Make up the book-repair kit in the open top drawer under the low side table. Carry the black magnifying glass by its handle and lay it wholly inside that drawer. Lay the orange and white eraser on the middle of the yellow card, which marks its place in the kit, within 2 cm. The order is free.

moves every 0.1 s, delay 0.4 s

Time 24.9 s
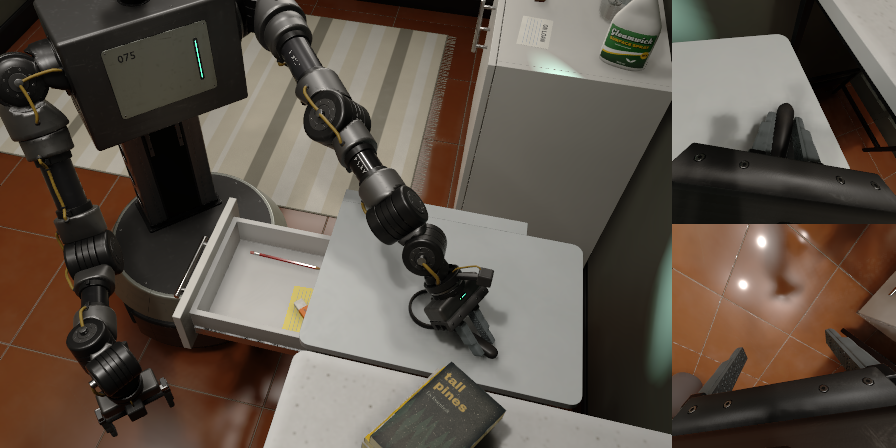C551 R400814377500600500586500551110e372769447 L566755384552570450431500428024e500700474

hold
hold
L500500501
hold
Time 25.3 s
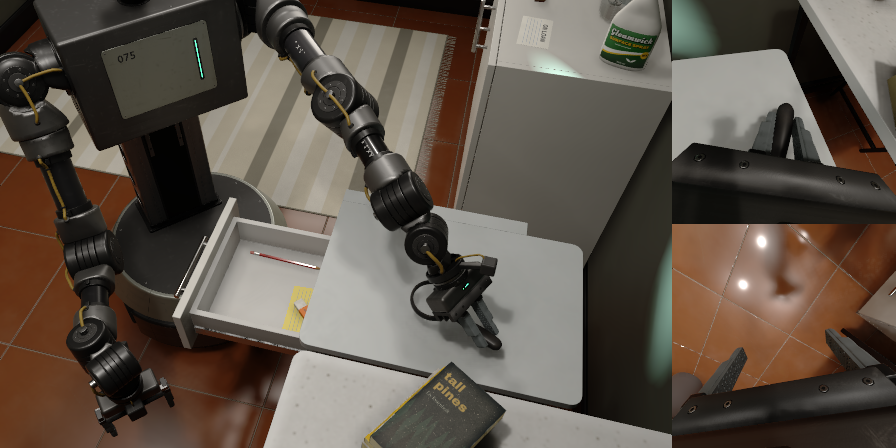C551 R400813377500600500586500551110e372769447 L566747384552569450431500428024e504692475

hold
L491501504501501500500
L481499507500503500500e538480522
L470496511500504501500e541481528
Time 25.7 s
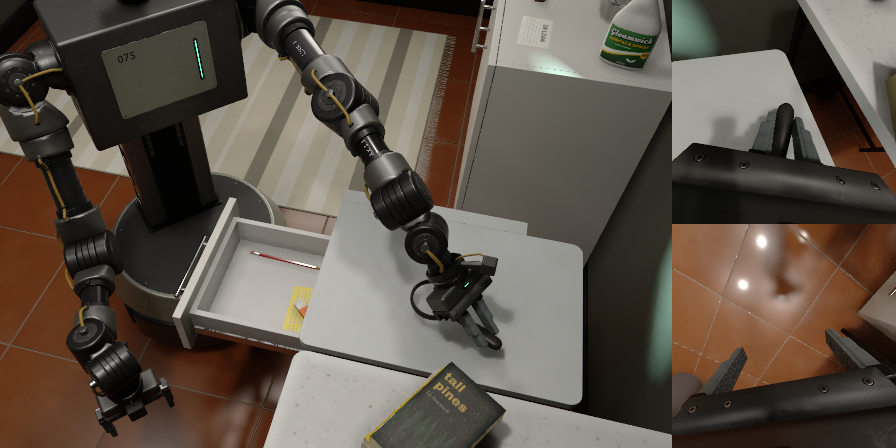C551 R400813377500600500586500551110e372769447 L566747384552569450431500428024e504692475

L458495515500506501500e535482527
L448496518500507501500
L444496519500507501500
L444498520501507501500
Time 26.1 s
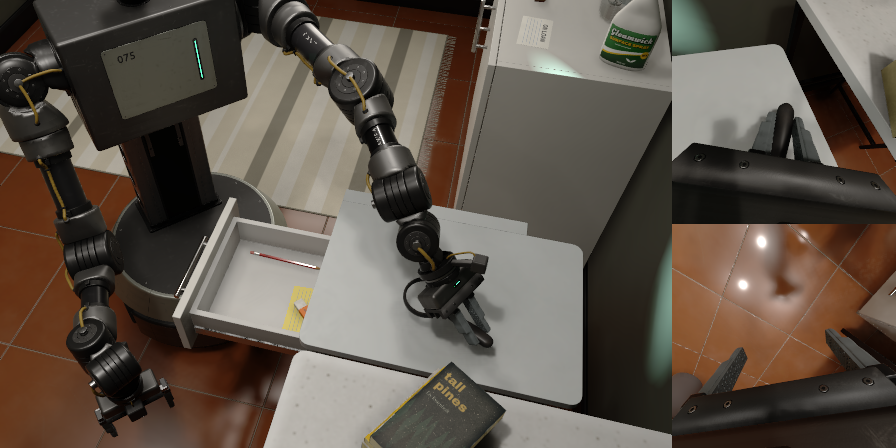C551 R400813377500600500586500551110e372769447 L560747387551569449429500430024e516686482

L444499520501507500500
L444498520501507500500
L444498519501507501500
L444498519501507501500e493492495
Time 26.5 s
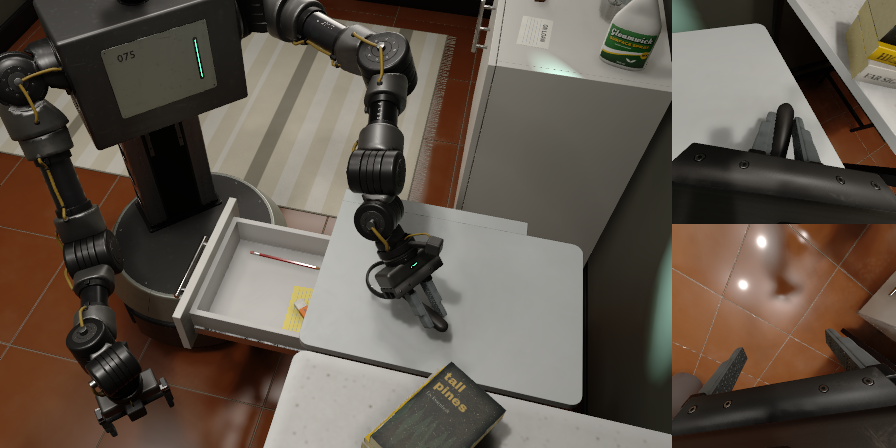C551 R400813377500600500586500551110e372769447 L541745394546569444423500436024e524680489

L444498519501507501500e487485491
L444498520501507500500
L443498520501507500500
L443500520501507500500e473482483
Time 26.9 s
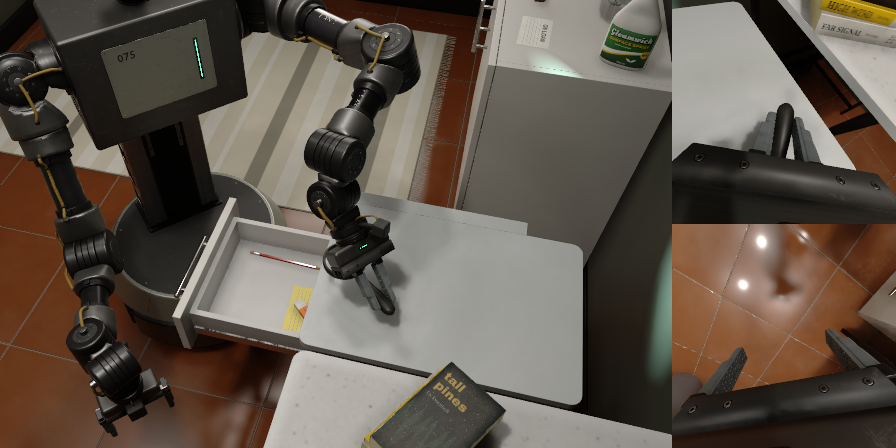C551 R400813377500600500586500551110e372769447 L518744402540569440417500444024e525677491

L444501519501507501500e461467481
L444505520501506500500e455469479
L446513520501506500500e456485478
L453525517501506500500e456497478
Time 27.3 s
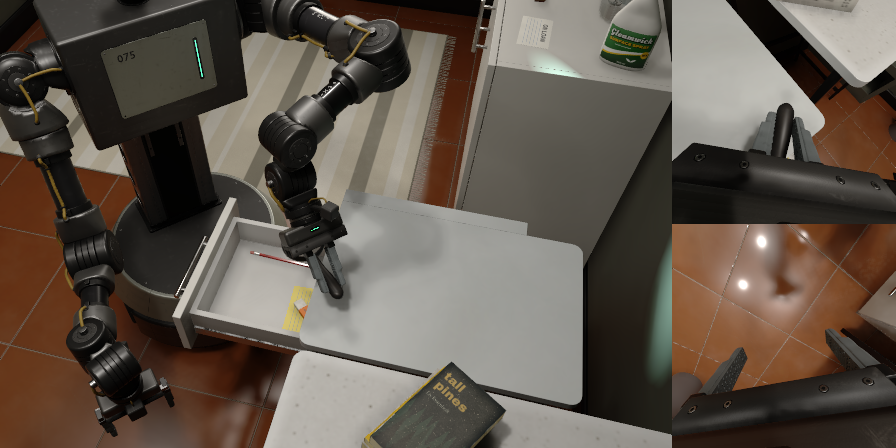C551 R400813377500600500586500551110e372769447 L496743410534569436412500453024e520673487

L462538514501505501500e461512478
L472547511501504501500e471528480
L482553507e487546484
L492556503500501500500e495555488
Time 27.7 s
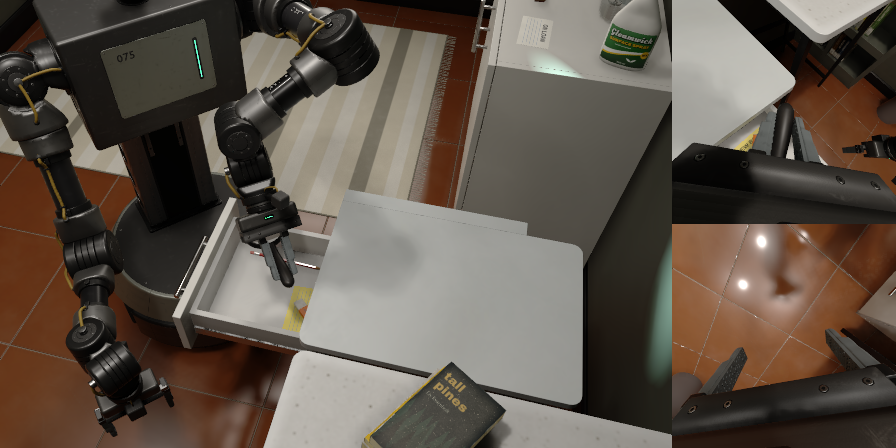C551 R400813377500600500586500551110e372769447 L471749419528569433408500462024e499663477

L497557502
L499553501e507554499
L500545501e510548504
L501534501e510536505
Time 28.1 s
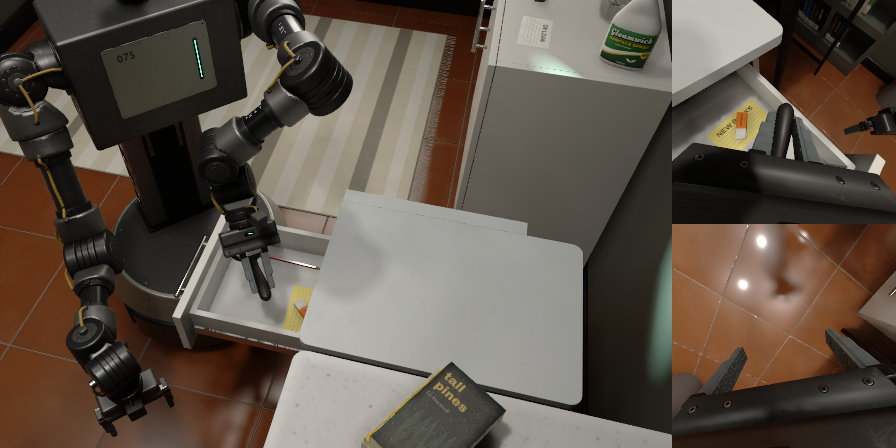C551 R400813377500600500586500551110e372769447 L463769422525570433406500465024e491679470

L500524501e509528506
L500514500e509520506
L500507500e506511504
hold
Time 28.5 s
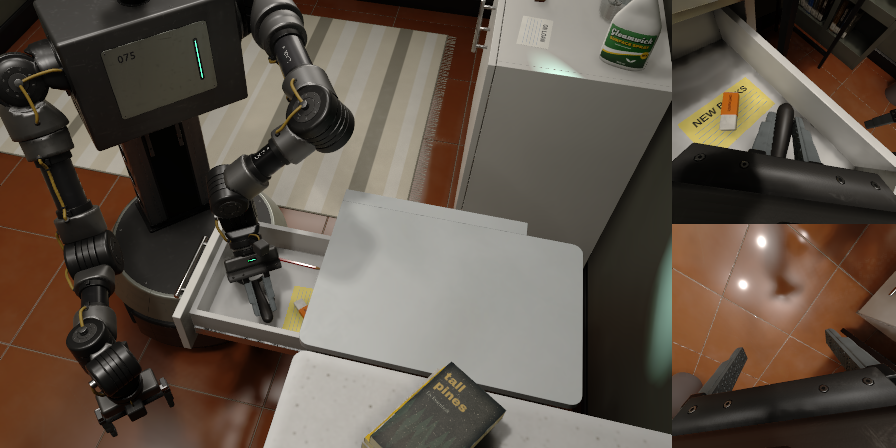C551 R400813377500600500586500551110e372769447 L463787422525570433406500465024e493695470

hold
hold
L500499500500500500518
hold
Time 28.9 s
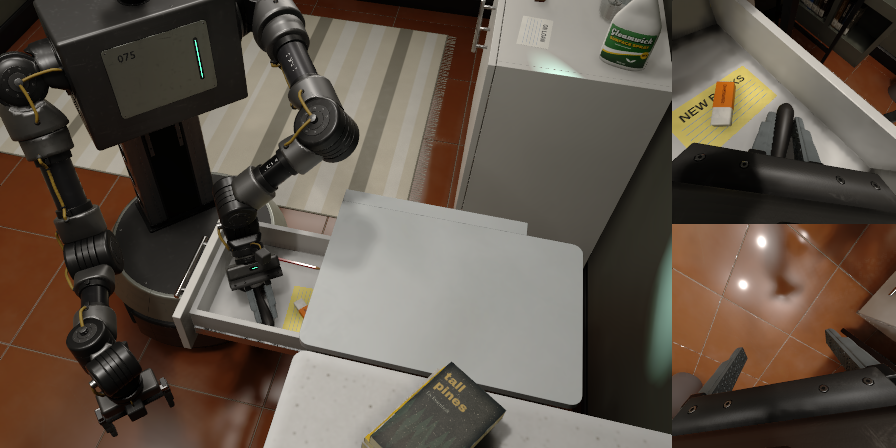C551 R400813377500600500586500551110e372769447 L463793422525570433406500465024e495704472

hold
hold
hold
hold
L500494500
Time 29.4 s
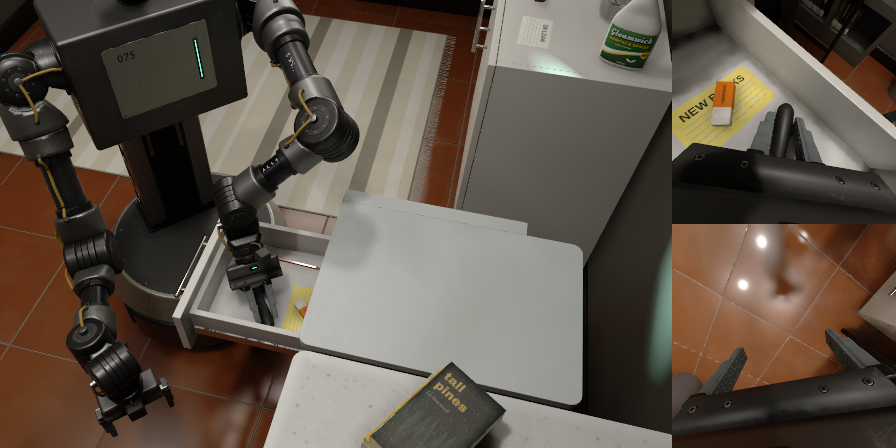C551 R400813377500600500586500551110e372769447 L463793422525569433406500465034e495704472

L500482500
L501467500
L501453500e500464497
L500445500e492446495
L499441500e483430496
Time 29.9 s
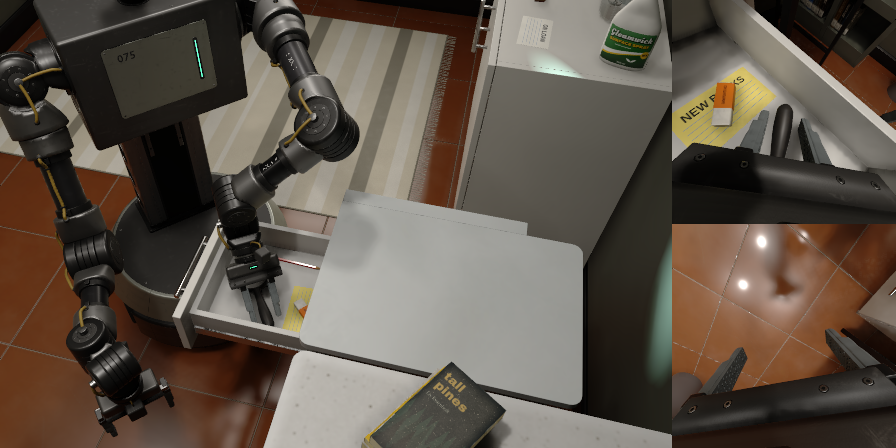C551 R400814377500600500586500551110e372769447 L463791422525570433406500465042e496703472

L500442500e485431502
L501442500e488431509
L500448500e491442512
L500459500e496458512
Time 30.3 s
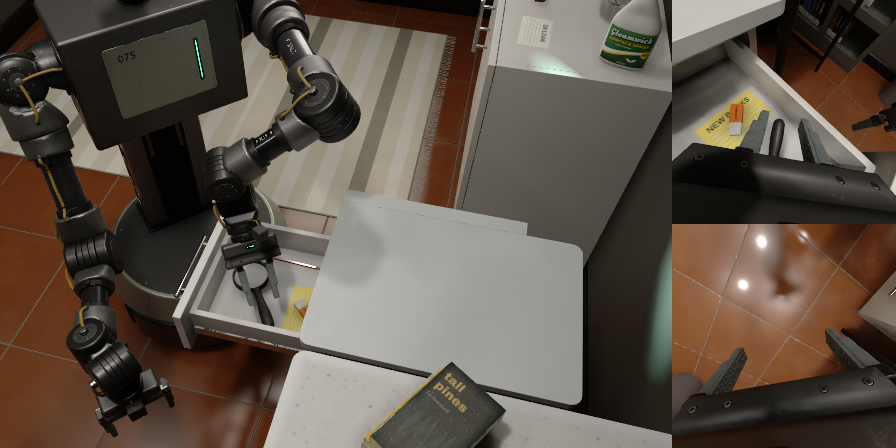C551 R400813377500600500586500551110e372769447 L463769422525569432406499465042e494682471

L500474500
L501487500
hold
hold
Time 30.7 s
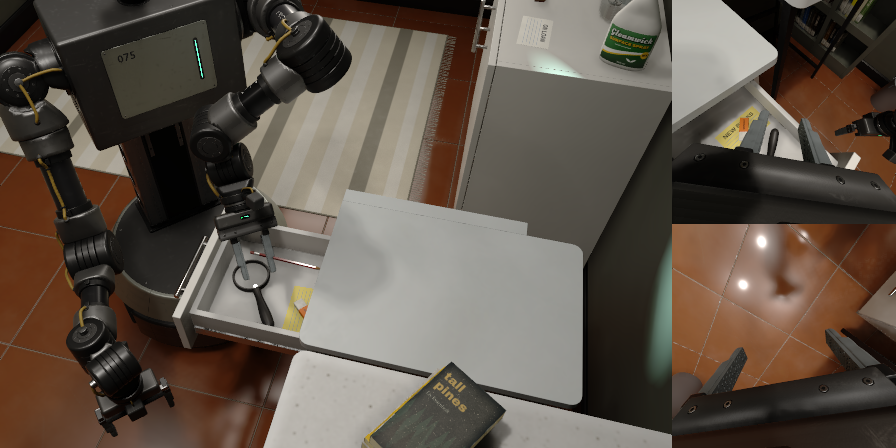C551 R400813377500600500586500551110e372769447 L463749422525569432406500465042e490662474

hold
hold
hold
hold
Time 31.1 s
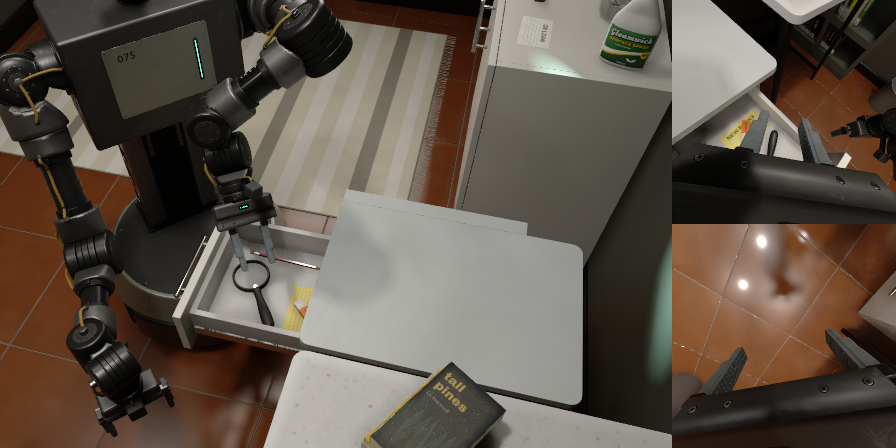C551 R400813377500600500586500551110e372769447 L463744422525570433406500465042e491656476

hold
hold
hold
hold
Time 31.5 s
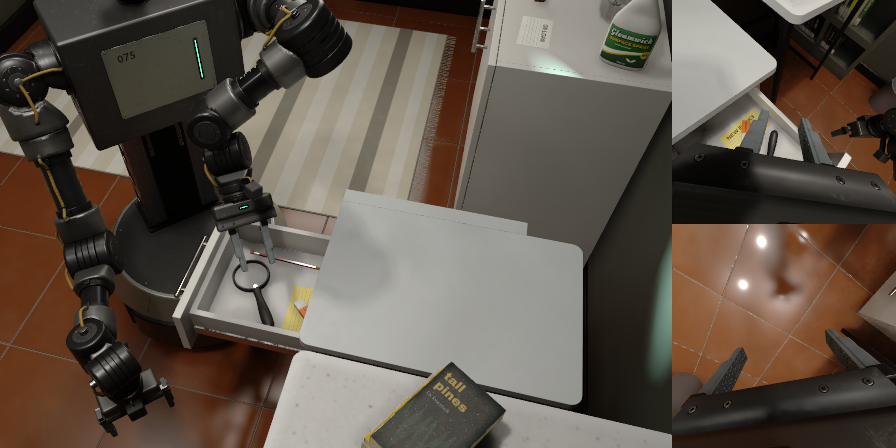C551 R400813377500600500586500551110e372769447 L463745422525570433406500465042e491656476

hold
hold
hold
hold
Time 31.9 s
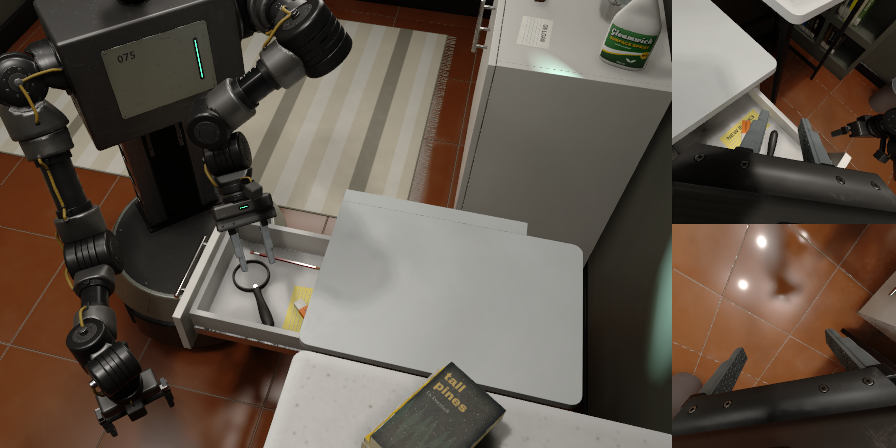C551 R400813377500600500586500551110e372769447 L463745422525570433406500465042e491656476

done
